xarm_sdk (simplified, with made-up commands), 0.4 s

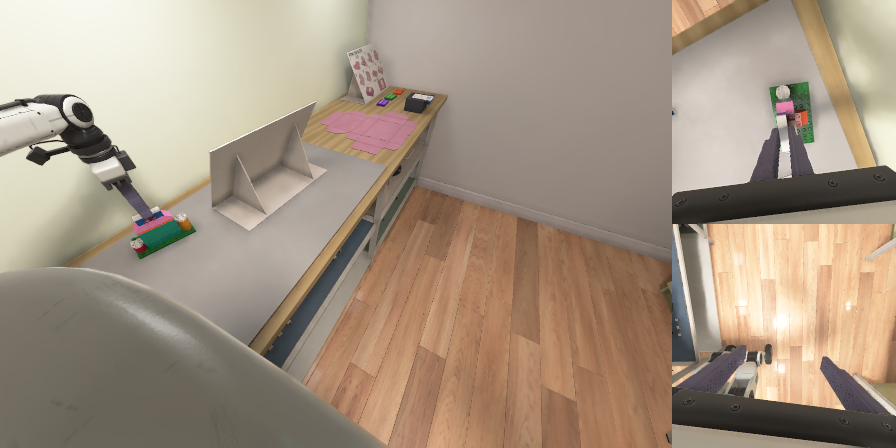R 330 -362 306, 0 0 -100, -16 -99 0, 128. L 290 723 131, 1 0 -100, 30 95 0, 15. Base. Head 30 46. Camera 140 40 566, 60 35 -72, 50 -87 0
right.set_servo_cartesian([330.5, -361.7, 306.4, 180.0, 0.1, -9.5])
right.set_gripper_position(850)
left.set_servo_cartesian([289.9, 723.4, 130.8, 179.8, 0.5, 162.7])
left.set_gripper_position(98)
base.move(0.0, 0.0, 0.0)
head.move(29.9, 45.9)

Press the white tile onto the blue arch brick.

right.set_servo_cartesian([330.6, -361.5, 306.2, 180.0, 0.1, -9.5])
left.set_servo_cartesian([290.0, 723.4, 130.7, 180.1, 0.2, 162.7])
left.set_gripper_position(167)
head.move(29.8, 45.9)
